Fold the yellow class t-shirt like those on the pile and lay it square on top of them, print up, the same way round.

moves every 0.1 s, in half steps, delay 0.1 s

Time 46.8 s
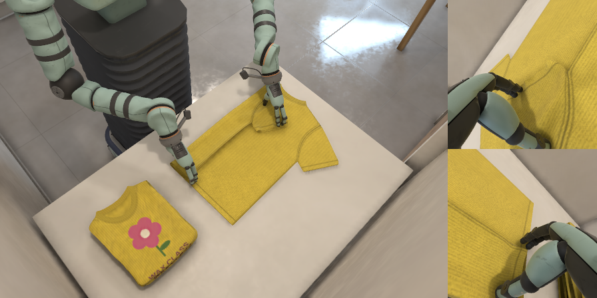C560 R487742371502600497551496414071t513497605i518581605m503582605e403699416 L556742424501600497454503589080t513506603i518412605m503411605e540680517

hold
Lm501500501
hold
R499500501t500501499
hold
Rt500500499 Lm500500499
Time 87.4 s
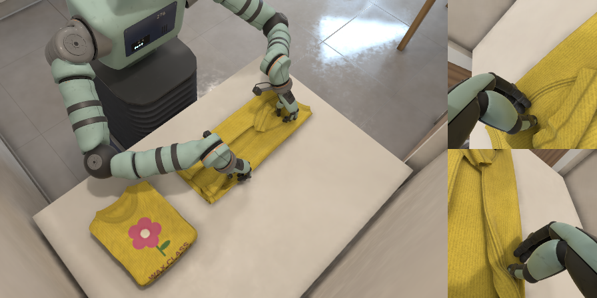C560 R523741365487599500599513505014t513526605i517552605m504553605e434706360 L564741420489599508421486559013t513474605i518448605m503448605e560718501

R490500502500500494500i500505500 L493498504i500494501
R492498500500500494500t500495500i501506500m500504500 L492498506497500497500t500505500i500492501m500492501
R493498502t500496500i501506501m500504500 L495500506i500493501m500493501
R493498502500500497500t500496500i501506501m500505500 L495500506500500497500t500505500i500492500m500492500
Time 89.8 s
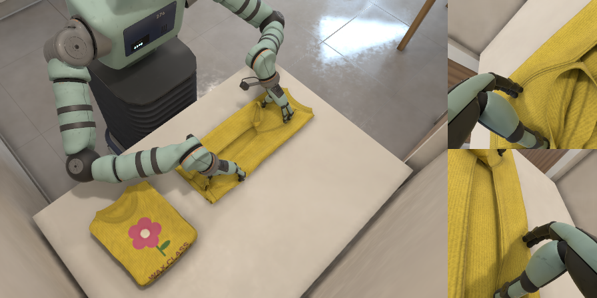C560 R515743365498600500600502505081t513491604i517588604m503587605e421711359 L557742424497600502420496561079t512504605i518412605m504412605e558721506

R493500502t500501500m500504500 L495502506
R494500500t499500500i501502499m500505500 L495500506t501504499i499497499m500495500
R494500500t500499500 L496500504500500500500t500503499
R496500502 L496502504t500503499
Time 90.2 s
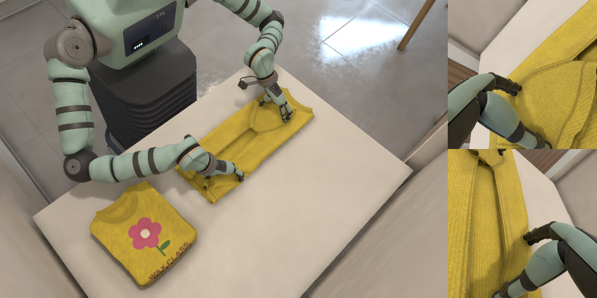C560 R514743365499600500600501505081t513490604i518591604m503592605e420712359 L556742425498600502421497561080t513508604i518408603m504408605e558721507

R496500502m500501500 Li500501500m499499500
Rm500499500 Lt500501500i500502501m499501500
Ri500500499 Li500503501m499502500
Rm500498500 Lm499503501
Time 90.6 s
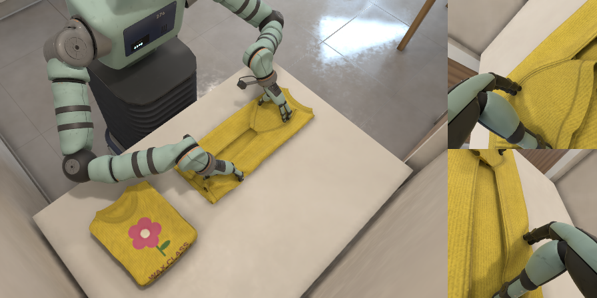C560 R514743365499600500600501505081t513489603i518591604m503593605e419712359 L556742425498600501421498561080t513511603i517409603m504406605e557721507

Ri500499500m500498500 Lm499503501
Rm500498500 Li501502501m499504501
Rm500498501 L499502501m500504501
Rm500498501 Lm500505501
Lm500505501
R499498501 Lm500506501
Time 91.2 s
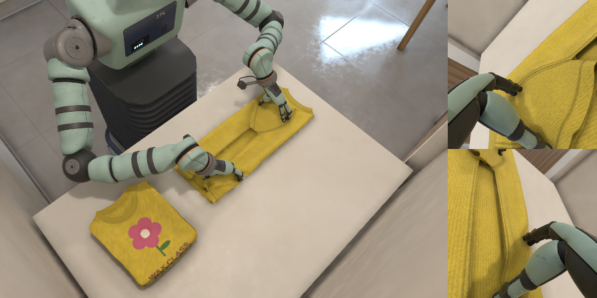C560 R514743365499600500600501505081t513489603i518589604m503590605e419712359 L556742425498600501421498561080t513510603i518411604m504408605e557721507

R499500501 L497500503
Lm499506501
Rm500499500 L499502501
Lm499505502
Rm500498500
L499500501m500505502
hold
Rm500499500 Li500499500m500505501
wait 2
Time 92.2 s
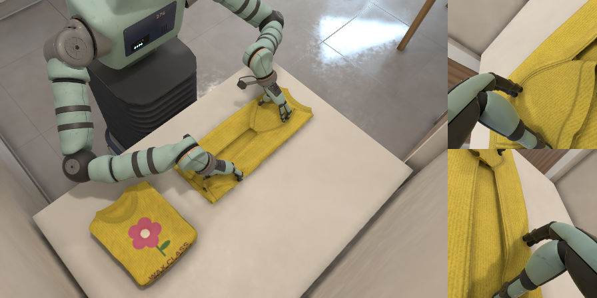C560 R514743365499600500600501505081t513489603i518588604m503589605e419712359 L556742425498600501421498561080t513511603i518412605m503410606e557721507

hold
R497488500 L499492501m500505500
R497478500 L499482501
R500472500 L499476501m500504500
R500472503t500502501i500501500m500498500 L500474503500502500500t500497501i500501501
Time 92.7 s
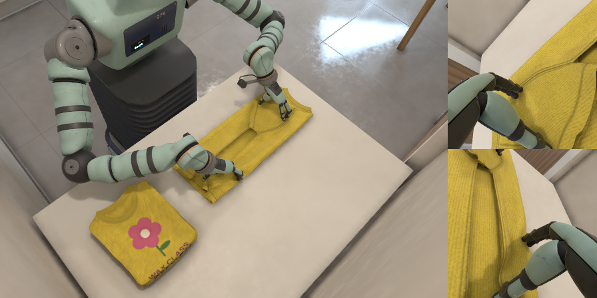C560 R514740365499600500600501505081t513489603i518587605m503588605e419710358 L556740425498600502421497561080t513511603i518412605m503415606e558721507

R502472510500494500500t500506502i500497501 L503476503500516500500i500503501
R506474520500488500500t500513503i500493502m500496501 L507478501500530500500t500491502i500506502m500502500
R514476532500486500500t500502501i500499500m500498500 L514480500500536500500t500497500i500503500m500501499
R523476546501486499500t500504501i500499500m500498500 L520480499500536500500t500494502i500504501m500502500
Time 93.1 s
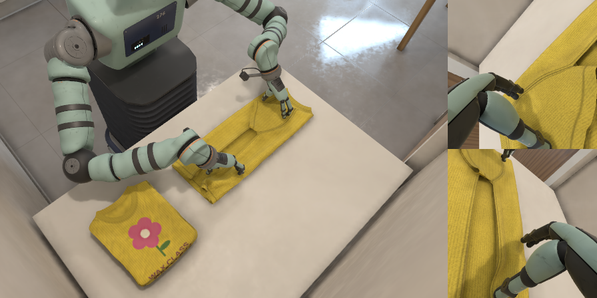C560 R515735367499600500599501511074t513497605i518583606m504586606e421707357 L557735425498600502431497572076t513505605i518416606m503416606e560718508

R528476558501484499500t500511502i500494501m500495500 L525482499497538500500t500486502i500510501m500505500
R529476568500484500500t500502499i500501499m500497500 L528482499497538500500t500496500i500499499
R535476577500486500500t500499499i500504498m500496500 L531482499499538499500t500500499i500496498e502494510
R538478582500486500500i500507498m500496500 L532484497499538499500t500504498i500495497m500504499e502498504
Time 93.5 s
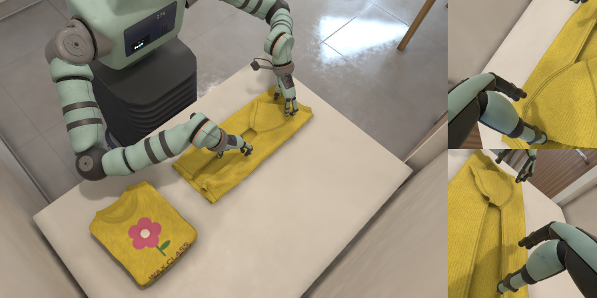C560 R522730381499600500597501522064t513503606i518576608m504582606e429706358 L564731425499600502454498589061t513497606i518425608m503421606e562714513

R540480586500486500500t500499499i500505498 L532488497500536500500t500500499i500501498m500503500e503496500
R541482588501486499500t500502499i500501498m500495500 L531488499500536500500t500498500i500498499m500501500
R540484586501486499500i500497498 L527490498499538499500t500485500i500502501m500506500
R538486582501486499500t500503500i500508498m500495500 L524494498499538499500t500496500i500501499m500505500
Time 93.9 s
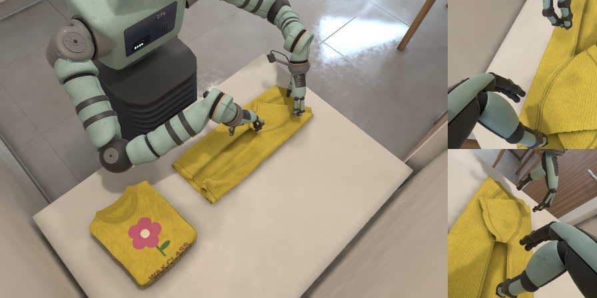C560 R531726400499600500595501532065t513501605i517579607m504577606e444704363 L571729424499600501481498598063t513498605i518422606m503424605e563713514

R537488578501486499500t500503500i500506499m500499499e559500542 L518496498499534499500t500497500i500507499m500504500
R535492571501486499500t500511500i500497500m500496499 L515498498500532500500t500500499i500505499m500503500
R532496565501486499500t499502500i500498500m500498500 L515500498500530500500t500496500i500498500
R530502561501486499500t499504500i500495500m500495501 L513500498500530500500t500486498i500502500m500506499
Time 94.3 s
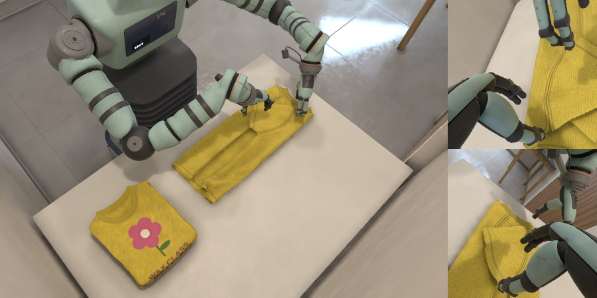C560 R540725416499600500590501543057t513507605i517580606m504573605e457702371 L576729423499600501507499600051t513492605i518427606m503429605e563712512

R530506558501486499500t500501500i500492500 L513502498500530500500t500499500i500503500m500502500
R532508557501486499500t500504500i500490500m500496500 L513504498500530500500t499500500i500505499m500502500
R530510558500484497500i500491500 L513506498500530500500t500504501
R529514557500484497500t500507500i501500500m500496499 L510506498500530500500t500500501i500505500m500502500e500504470
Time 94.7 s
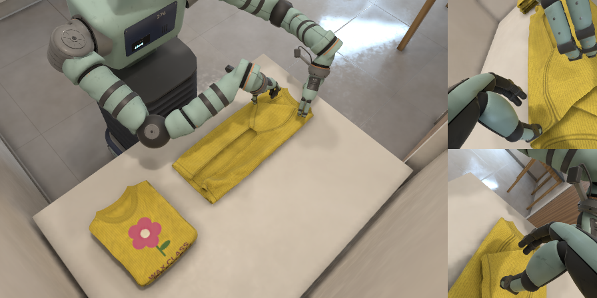C560 R548727429499600501585501552048t513509605i517571606m504569606e466702380 L579731423499600501530500595043t513487604i517430605m504432605e564711509

R529518554501486499500t501517498i500494500m500492499 L510508498500530500500t500496500i500502500m500501500e499504469
R530522553501486499500t500503500i500497499m500496500 L510510498500530500500t501489499i500506500m500503500
R530524556500486497500t499500500i500497499 L508512500499530499500t500498499i500504500m500503500
R527524550501488496500t499496500i500499499e526488546 L506514500499526499500t500493499i500506500m500503500
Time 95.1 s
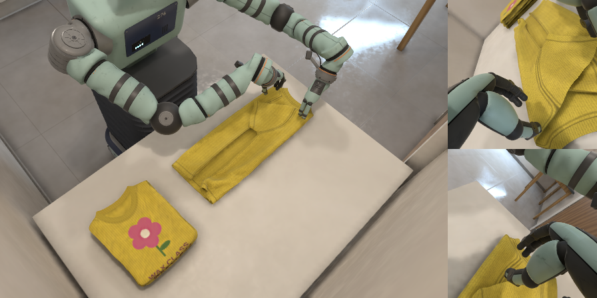C560 R555732441499600501578500562033t513519604i518566605m504563605e473702391 L582733422499600501551500586035t513482604i517435605m504435605e565710503

R515512531501492499500t500498500i500497500e516484523 L501506499501516499500t500504500i500501500m500501500
R503500508t500499500 L499498499501506499500
hold
hold
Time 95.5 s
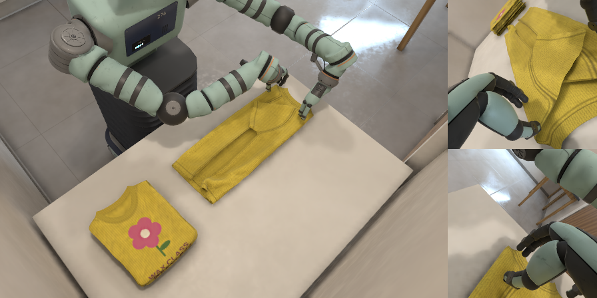C560 R558735447500600501575499566035t513516604i518564605m504563605e477700397 L583735422499600501560500580034t513484604i517437605m504436605e565710500

hold
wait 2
R496496499
hold
hold
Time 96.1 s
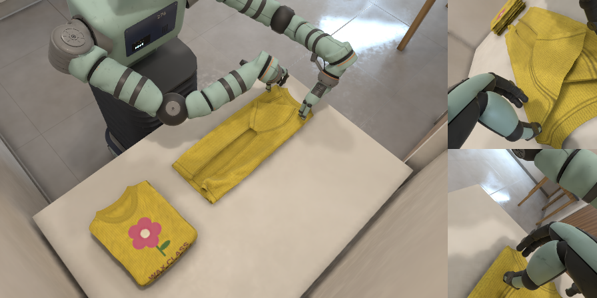C560 R558735447500600501575499566035t512515604i518563605m504563605e477700397 L583735422499600501560500580035t513485604i517437605m504436605e565710500

hold
R497506500 L497504500500504500500
R497514500500498497500e499500499 L499512499500510500500
R496516502500496497500e500496497 L497514497499512499500
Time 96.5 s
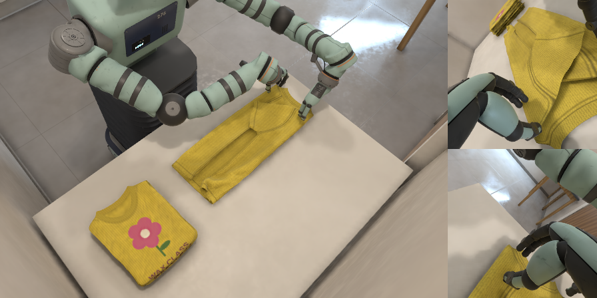C560 R558736447500600501575499566035t512515604i518563605m504563605e477700397 L583737422499600501562500579035t513485604i517437605m504436605e564710499

R496514502e500498500 L497514497500510497500
R496514502501498499500e501500501 L497514497501510499500
R499514501501496499500e501500501 L497512497500510500500
R497508500 L496506499499506499500
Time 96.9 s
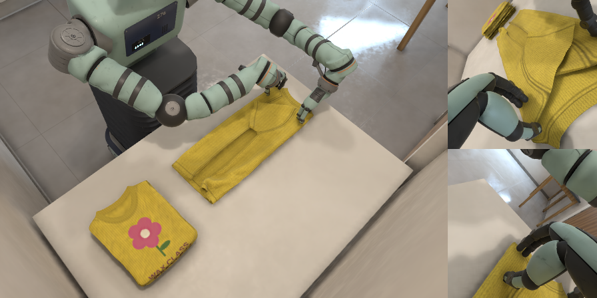C560 R558740447502600502574498568035t512515604i518563605m504563605e477700396 L583740421500600501568500573035t513485604i517437605m504436605e564711497

L497500500
hold
hold
R497496500
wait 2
R497500500 L497500500
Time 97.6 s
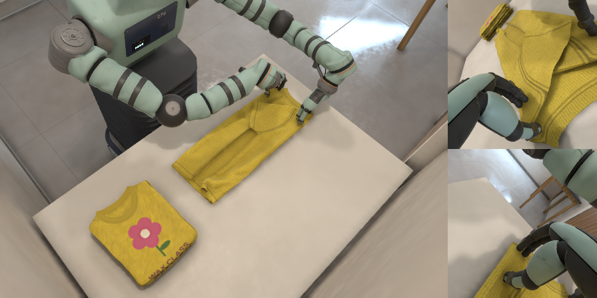C560 R558741447502600502573498568035t512515604i518563605m504563605e477700396 L583741421500600500569500572035t513485604i517437605m504436605e563712496

R497502500 L497502500
R497502500 L497502500
R497502500 L497502500
L499504501
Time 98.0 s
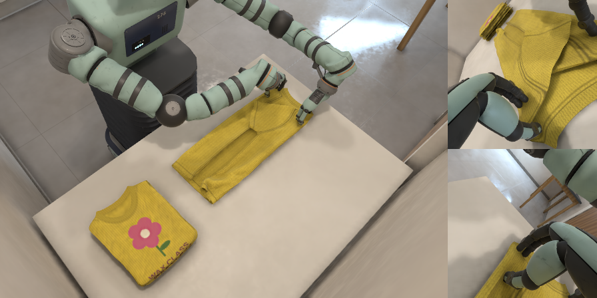C560 R558742447502600502573498568035t513515604i518563605m504563605e477700396 L583742421500600500569500572035t513485604i517437605m504437605e563712496

hold
R497500500 Lm500499501
R497502500 Li501499500
Rt501499500
Rt501502500i500498500m500499500 L497504500t500497500i500501500
R496500499t501509499i500494499m500497499 L496504499t500490499i500506500m500502500
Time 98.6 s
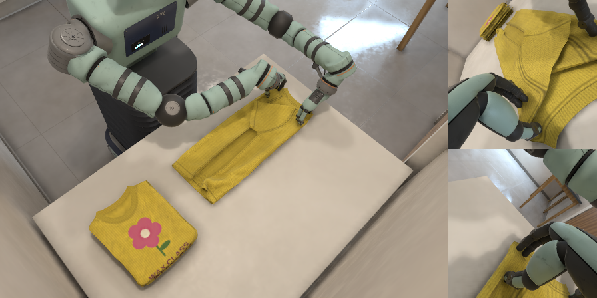C560 R558742447502600502573498568035t512516604i517563605m504563605e477701396 L583742421500600499569500572035t513485604i518437605m504437605e563712496

R494500497t502518496i500488498m500494498 L496502499t501480496i499512498m500506499
R496502496t503528491i500482495m500490497 L496502499t502472491i499518495m500509498
R496500496t503526490i500483495m500490498 L496502499t503475490i499518494m500510497
R494498497t502517493m500492498 L494502497t501486495i500512497m500508499
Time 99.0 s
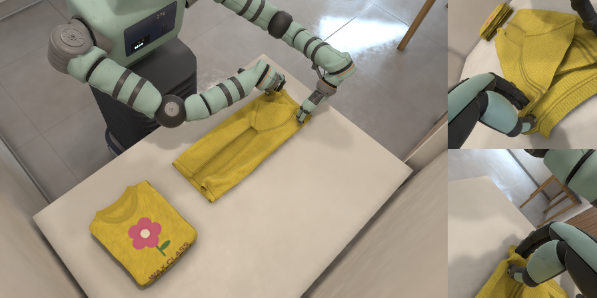C560 R558743447502600502573498568013t514530601i518553603m504558603e476701396 L582742421500600500569500572011t514468601i517447603m504443604e563712496

R493500496t501511496m500494499 L494500497t501491497i500509498
R493500496t501509498i499491498m500496500 L494500497t501493498i500508498
R493500496t501510497m500495500 L494500497t501492497i500508498m500504500
Rt501509497 L494502497t500494498i500507498m500503500
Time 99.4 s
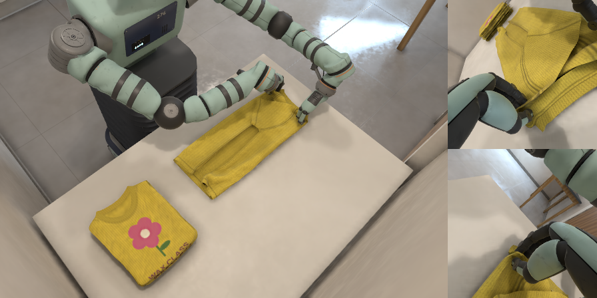C560 R557743446502600502573497568003t514536600i518551603m504552603e475701394 L582743420500600500569500572002t514464601i517451603m504448603e563713496

R494500497t501511496i499488497m500494499 L496502496t500492497i500508498m500504500
R493502496t501509497i500489497 L496502496t500492498
R494502495t502517492i499484494m500492497 L493504496t501484493i500512495m500506498
R493502493t502520490i499483493m500492497 L493504496t502480490i500515493m500507497
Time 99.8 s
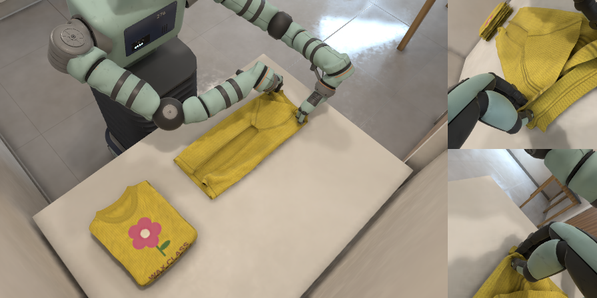C560 R556743445502600502573497568002t514535602i517550604m504550604e475702394 L581742419500600500569500572001t514466602i517452604m504451604e563713495

Rm500492497 L494502495t502479489i499515493
R494502495t503521490i501482493m501492497 L494502495
Rt503521489i502482492 Lt503478489m501506498
R497500497t503522489i501481492m501492497 L497504500t505478489i501516493
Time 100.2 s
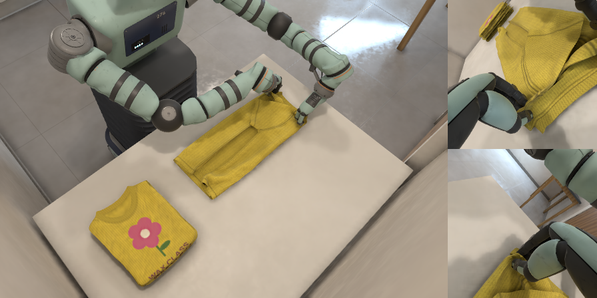C560 R555743445502600502573497568001t513535602i515550605m503549604e474702392 L580743418500600500569500572000t511465602i515453603m503452603e562713494

Rm500491496
R497502500t502523488i492486494m500490496 Lm500507497
L497502500
Ri495486493 Lt503477488i496515493
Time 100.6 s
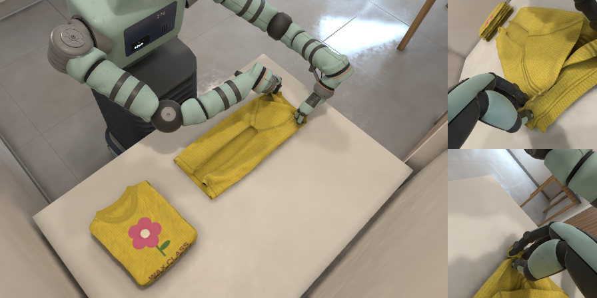C560 R555743444502600502573497568000t512536602i522545604m504549605e474702392 L580742418500600500569500572000t513465602i520454604m504453603e562713494

R499500499i501483492m500490496 Lm500507497
Rt508523488
hold
Li497516493m501507497
Rm501490495
